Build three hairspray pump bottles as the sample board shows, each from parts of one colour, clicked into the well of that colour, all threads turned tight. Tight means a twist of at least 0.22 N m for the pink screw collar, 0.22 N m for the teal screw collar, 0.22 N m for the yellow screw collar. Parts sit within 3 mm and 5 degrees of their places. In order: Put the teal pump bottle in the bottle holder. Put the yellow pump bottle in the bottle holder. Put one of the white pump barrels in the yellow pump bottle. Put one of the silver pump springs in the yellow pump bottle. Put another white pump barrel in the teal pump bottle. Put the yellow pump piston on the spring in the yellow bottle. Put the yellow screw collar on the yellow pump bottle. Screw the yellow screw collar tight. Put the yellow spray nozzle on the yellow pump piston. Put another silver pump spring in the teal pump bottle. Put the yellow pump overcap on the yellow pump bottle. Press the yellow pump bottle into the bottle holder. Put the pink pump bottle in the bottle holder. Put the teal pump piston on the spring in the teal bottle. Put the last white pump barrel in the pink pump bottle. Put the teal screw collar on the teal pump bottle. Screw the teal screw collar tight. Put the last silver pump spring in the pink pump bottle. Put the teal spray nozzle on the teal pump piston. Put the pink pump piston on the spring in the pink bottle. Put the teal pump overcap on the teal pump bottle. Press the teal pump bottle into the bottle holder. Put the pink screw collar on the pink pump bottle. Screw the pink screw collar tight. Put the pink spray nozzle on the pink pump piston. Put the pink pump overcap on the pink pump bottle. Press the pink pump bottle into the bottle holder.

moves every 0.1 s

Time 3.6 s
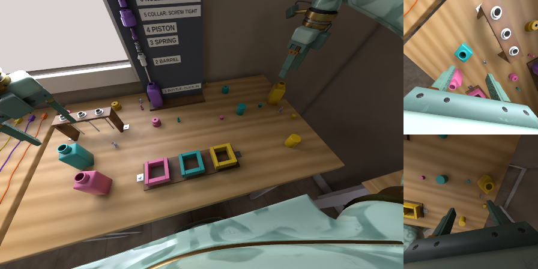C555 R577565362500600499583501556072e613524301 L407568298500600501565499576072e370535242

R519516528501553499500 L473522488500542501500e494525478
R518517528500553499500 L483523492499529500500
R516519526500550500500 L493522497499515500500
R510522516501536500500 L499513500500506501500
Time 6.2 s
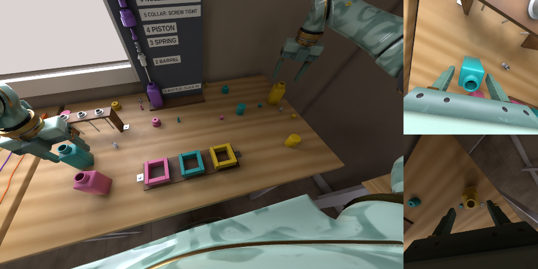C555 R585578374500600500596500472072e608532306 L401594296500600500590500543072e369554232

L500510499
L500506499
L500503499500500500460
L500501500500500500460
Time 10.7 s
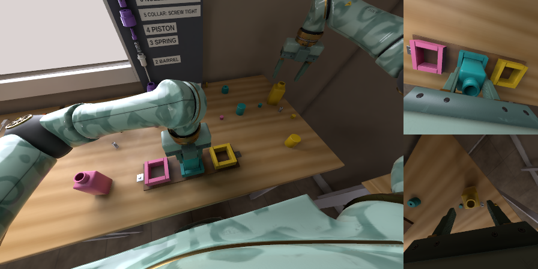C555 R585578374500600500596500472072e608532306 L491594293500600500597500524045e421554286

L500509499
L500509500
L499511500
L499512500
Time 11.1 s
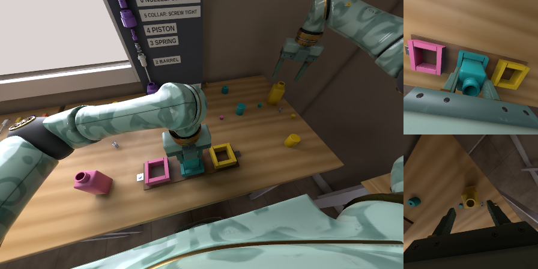C555 R584578375500600500596500472072e608532307 L491595293500600500597500524045e421556286

L499511500
L499508500
L499505500
L499504500
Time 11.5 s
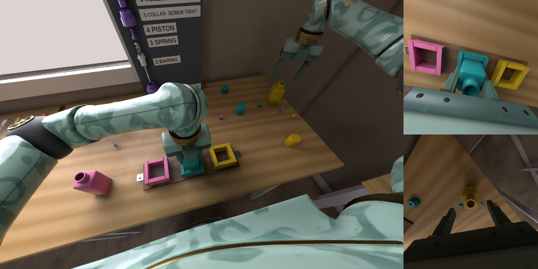C555 R584578374500600500596500472072e608532306 L491595293500600500597500524045e421555286

hold
hold
L500502500
L500501500500500500500
L500499500
L500498499
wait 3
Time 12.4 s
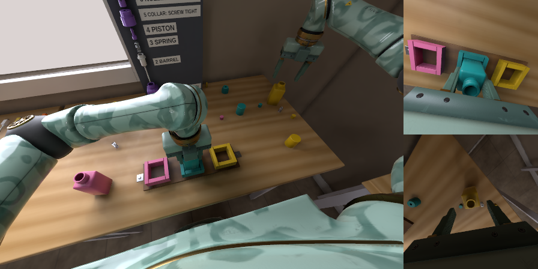C555 R585578374500600500596500472072e608532306 L492595293500600500597500524045e421555286

R500505499500502500500 L500499500
R500511500500503501500 L500500500500500500523
R500514500500503501500
R501516500500501500500
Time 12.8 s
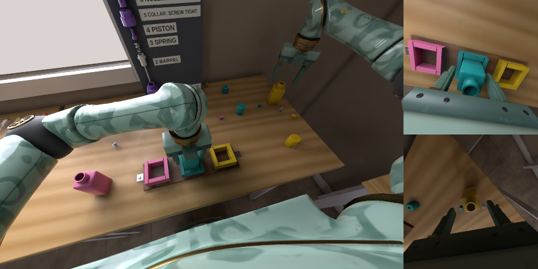C555 R585583374500600500595500468072e608534306 L492595293500600500597500524068e421555286

R500519499 L500500499
R500522499
R500522500
R500520500 L500498500
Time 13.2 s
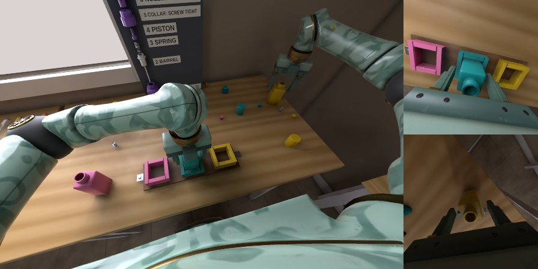C555 R585593374500600500595500469072e609538306 L492595293500600500597500524068e421555286

R500514500 L500486500e500492502
R500509499 L500472499
R500506499 L497459500500501500500
R500503499500500500460 L491453504500502500500
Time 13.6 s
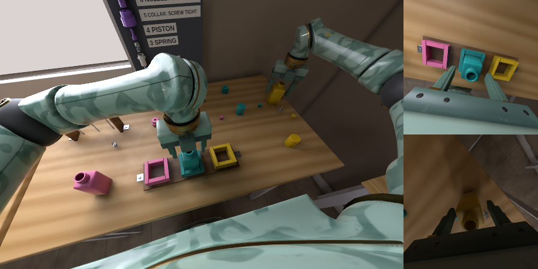C555 R585597374500600500595500469067e608540306 L490582293500600500597500523068e421546288

R499501500500500500460 L477462511500503500500
R499501500500500500460 L463476517500504500468e470489490
R499501500500500500490 L452490523500504500500
R500501500500500500490 L446498526500504500500e459502480
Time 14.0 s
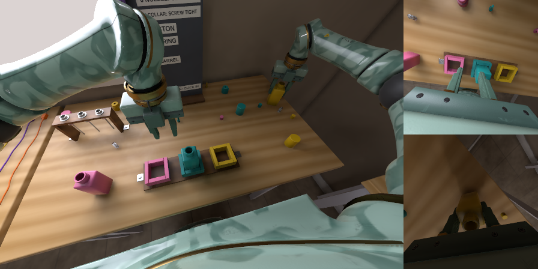C555 R585597375500600500595500469045e608540306 L474573302500600500599500517036e409539284

R500501499500500500490 L445500526500504500500e462501479
R500499499 L444500526500504501500e466500478
R498489498 L445500527500504501500e471500479
R495478494501499500500 L445500526501504501500
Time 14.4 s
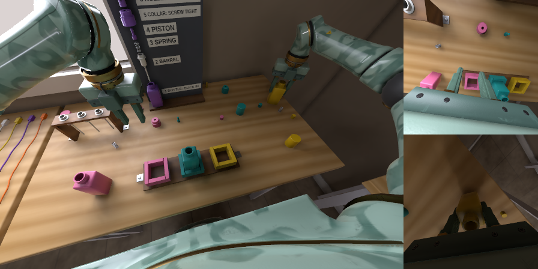C555 R584594374500600500595500469045e608540305 L450572313501600500599499511036e394539274

R486474483500496500500 L444501525501505501500e481502483
R476475471500493500500 L445501526500505501500e485500486
R469477463500491500500 L445500526500504501500e490504490
R464479458499491500500 L446500526501504501500e494507493
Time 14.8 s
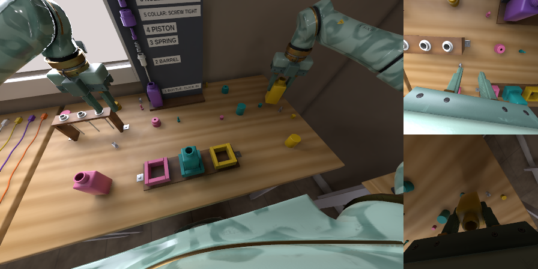C555 R573584361500600501598500479045e613536301 L426572325501600499600500504036e387540268

R462482456498491500500 L452501522501503501500e496501496
R461486455499490500500 L462502517501502501500e498499498
R461491454499490501500 L478507511501502501500
R460495454499490501500 L491513505
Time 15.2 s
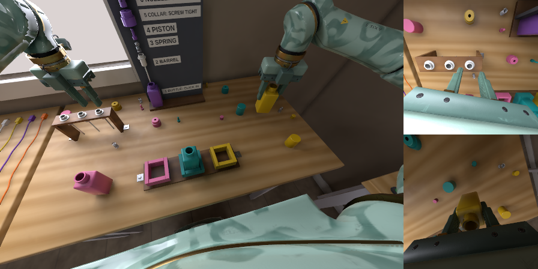C555 R556579342500600501600500494045e615534300 L412575331500600500600500500036e386541267

R460498454499490500500 L498510502
R460499454499490500500
R460500454499490500500 L501500499500500500500
R460500454499490500500
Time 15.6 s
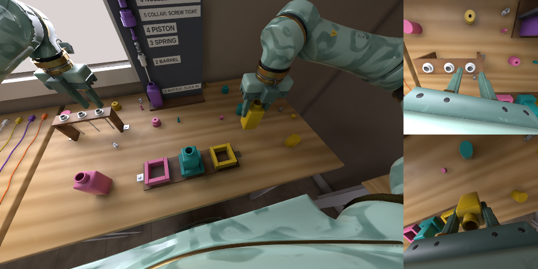C555 R539578322501600501600499509045e609535305 L412576331500600500600500500036e386543267

R459501454499491500500
R460502455499491501500
R465502461499491501500
R472503467499493500500
